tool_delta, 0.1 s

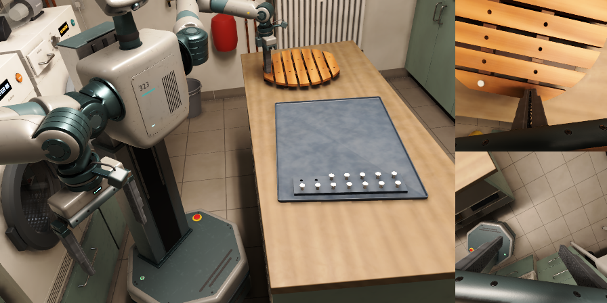R -291 548 462, 0 100 0, -56 0 -83, 128. L 96 737 1557, 0 100 0, 31 0 -95, 3. Base. Camera 791, -7 60 79, 99 12 0

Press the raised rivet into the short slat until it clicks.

R500500500500500500500 L499501510500500500503 B500500500
